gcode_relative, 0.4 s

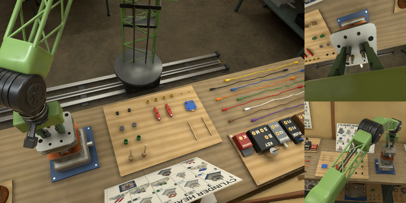R 1084 -297 251, 1 0 -100, 30 -95 0, 46. Base. Camera 1339 -40 864, -53 9 -85, 4 100 9

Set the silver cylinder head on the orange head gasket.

G91 G1 X-0.4 Y0.4 Z-21.6 A0.0 B0.0 C0.0 S36.6
